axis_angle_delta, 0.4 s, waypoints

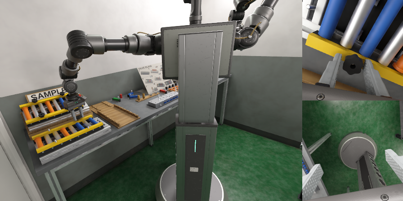R 316 -284 423, 0 0 -100, -62 -78 0, 110. L -108 718 98, 0 0 -100, -91 41 0, 39. Base. Camera -872 95 525, 91 17 -38, 16 -99 -7

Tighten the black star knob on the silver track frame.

right position: 0.0 0.0 0.0
left position: 0.0 0.0 0.0; rotation: -0.01 0.01 -1.00 39.0; gripper: 0.0
base: 0.0 0.0 0.0
